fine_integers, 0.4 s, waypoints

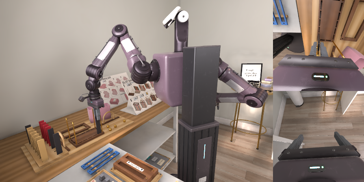R 323 -478 -6, 40 -55 -73, -81 -59 0, 110. L 210 473 132, 0 0 -100, 88 47 0, 12. Base. Camera -721 499 542, 92 -28 -27, -31 -95 -6
32255,-47790,-575,23583,-12001,9333,11000,21009,47281,13246,-16174,-26880,-9,1190,0,0,0

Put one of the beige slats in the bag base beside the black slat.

32245,-47808,-582,23586,-12004,9333,11000,20969,47467,16562,-16180,-26873,-2,2390,8,-2,1
